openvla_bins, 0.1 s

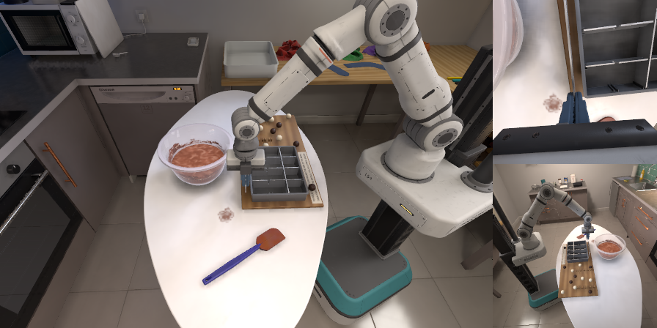R -2 58 799, 0 73 69, 100 -1 1, 1. Base. Camera 688, 1 -73 -69

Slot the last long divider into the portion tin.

142 127 129 128 127 127 1 128 128 128
